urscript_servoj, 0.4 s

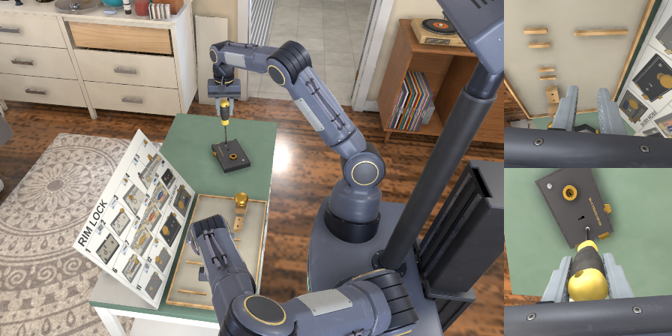R joints 1 42 -54 64 19 73 33, 501 -504 183, 1 0 -100, 98 19 1, 33. L joints 22 49 50 111 -57 34 -33, 452 3 116, 15 -49 -86, 98 -2 19, 22. Torso joints 565. Base. Camera 290 564 948, 7 -72 -69, -99 -12 3
servoj([0.0246, 0.7400, -0.9348, 1.1205, 0.3392, 1.2730, 0.5785]) # right
rq_move(178) # right
servoj([0.3848, 0.8522, 0.8796, 1.9373, -1.0007, 0.5927, -0.5843]) # left
rq_move(204) # left
set_torso([0.565])
set_base([0.000, 0.000, 0.0000])

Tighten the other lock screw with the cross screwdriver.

servoj([-0.0494, 0.8298, -1.1485, 1.1273, 0.5217, 1.3032, 1.4613]) # right
rq_move(255) # right
servoj([0.3841, 0.8533, 0.8784, 1.9372, -1.0018, 0.5918, -0.5838]) # left
set_base([0.000, 0.000, 0.0002])
